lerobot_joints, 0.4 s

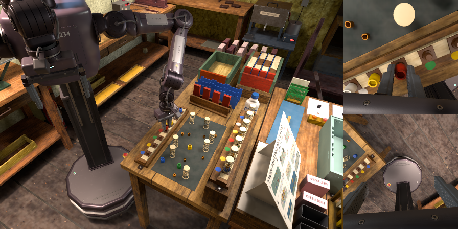R joints 165 -1 -141 98 -24 68 -165, 443 -12 495, 0 0 -100, 0 -100 0, 110. L joints 26 88 -64 120 -56 -20 121, 278 369 70, -1 0 -100, 10 -99 0, 19. Torso joints 791. Base. Camera 986 46 864, -66 33 -68, 43 90 2
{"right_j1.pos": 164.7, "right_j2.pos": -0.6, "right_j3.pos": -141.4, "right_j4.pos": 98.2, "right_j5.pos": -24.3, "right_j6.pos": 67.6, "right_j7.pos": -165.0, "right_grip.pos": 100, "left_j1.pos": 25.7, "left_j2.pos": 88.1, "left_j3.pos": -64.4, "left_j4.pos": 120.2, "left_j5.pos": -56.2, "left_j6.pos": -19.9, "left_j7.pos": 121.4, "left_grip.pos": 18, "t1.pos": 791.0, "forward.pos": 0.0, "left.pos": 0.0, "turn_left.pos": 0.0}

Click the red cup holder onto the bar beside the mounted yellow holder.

{"right_j1.pos": 164.7, "right_j2.pos": -0.6, "right_j3.pos": -141.4, "right_j4.pos": 98.2, "right_j5.pos": -24.3, "right_j6.pos": 67.6, "right_j7.pos": -165.0, "right_grip.pos": 100, "left_j1.pos": 24.4, "left_j2.pos": 88.7, "left_j3.pos": -65.4, "left_j4.pos": 120.7, "left_j5.pos": -53.8, "left_j6.pos": -20.7, "left_j7.pos": 120.7, "left_grip.pos": 8, "t1.pos": 791.0, "forward.pos": 0.0, "left.pos": -0.1, "turn_left.pos": 0.0}
